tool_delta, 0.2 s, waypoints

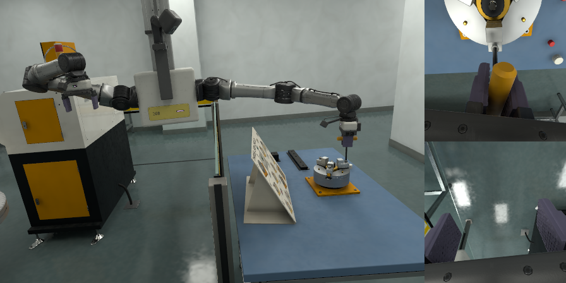R -538 165 1126, 0 100 0, -99 0 -11, 94. L 551 427 1173, 1 100 0, 24 0 97, 17. Base. Camera 628, -3 30 95, 100 9 0

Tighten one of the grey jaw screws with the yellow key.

R500500500 L500500500500500548491 B500500500
